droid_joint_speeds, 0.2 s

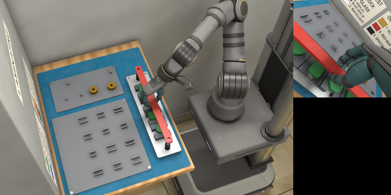R joints 113 54 139 131 -56 65 41, 366 -4 896, 0 0 -100, 100 0 0, 17, tips 13 23 104, 20 53 105, 6 53 105. Torso joints 338. Base. Camera 614 655 1980, -18 -52 -83, -94 33 0

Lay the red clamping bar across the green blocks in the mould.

[0.02, -0.04, 0.00, 0.05, -0.08, -0.03, 0.01, 0.98, 0.000, 0.000, 0.000, 0.000, 0.000, 0.000, 0.000, 0.000, 0.000, 0.000, 0.000, 0.000, 0.00]
